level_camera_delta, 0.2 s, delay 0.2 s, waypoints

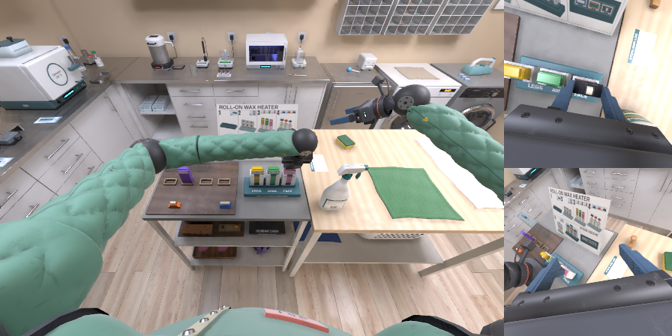R 341 410 633, -58 60 55, 72 6 69, 110. L 169 599 557, 1 93 38, 100 -1 -1, 49. Base. Camera 1672, 0 74 67, 100 0 0

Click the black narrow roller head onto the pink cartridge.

R500500501500500500500 L498514500499500501489 B500500500
